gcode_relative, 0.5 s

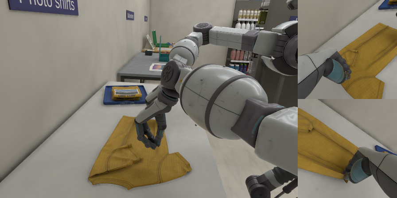R 667 -153 43, -21 1 -98, 98 -5 -21, 0, tips 20 47 154, 29 59 154, 7 60 154. L 661 190 108, -22 1 -97, -97 11 22, 0, tips 20 -52 152, 31 -65 155, 6 -64 154. Base. Camera 643 790 494, 7 -93 -36, -100 -9 3

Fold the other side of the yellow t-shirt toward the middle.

T1 G91 G1 X8.8 Y-0.1 Z0.8 A0.0 B1.8 C0.0 S0.0
T2 G91 G1 X27.1 Y-1.9 Z7.0 A0.6 B2.2 C1.5 S0.0
